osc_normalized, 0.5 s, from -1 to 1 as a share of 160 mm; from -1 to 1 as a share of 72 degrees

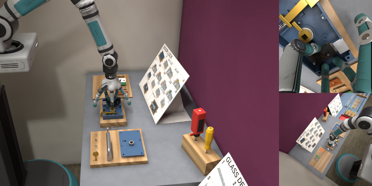R 534 -26 875, 1 5 -100, 3 100 5, 36, tips 0 -29 146, 89 -29 145, 15 20 146, -15 20 145, -89 -29 145. Base. Camera 452 -1350 1713, 15 85 -51, 99 -16 2

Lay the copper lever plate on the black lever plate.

[0.001, 0.002, 0.082, 0.000, 0.000, 0.000, 0.47, 0.000, 0.007, -0.001, 0.118, -0.039, -0.070, 0.006, 0.017, 0.003, -0.008, 0.015, 0.001, -0.115, -0.037, -0.070, 0.000, 0.000, 0.000]
